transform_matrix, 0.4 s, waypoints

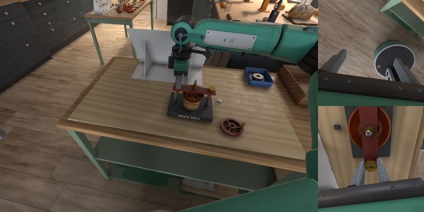R 596 -197 152, 0 -1 -100, -96 27 0, 27. L 436 419 191, 0 0 -100, 0 -100 0, 110. Base. Camera 133 -16 526, 68 -15 -72, -21 -98 0
right matrix: -0.273 -0.962 0.001 0.596 -0.962 0.273 -0.005 -0.197 0.005 -0.002 -1.000 0.152; gripper: 0.027
left matrix: 1.000 0.000 -0.002 0.436 0.000 -1.000 0.000 0.419 -0.002 0.000 -1.000 0.191; gripper: 0.110
base: 0.000 0.000 0.000

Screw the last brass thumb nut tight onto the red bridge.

right matrix: 0.220 -0.976 0.002 0.596 -0.976 -0.220 -0.006 -0.196 0.006 -0.001 -1.000 0.153; gripper: 0.048
left matrix: 1.000 0.001 -0.001 0.436 0.001 -1.000 0.001 0.419 -0.001 -0.001 -1.000 0.191
base: 0.000 0.000 0.001
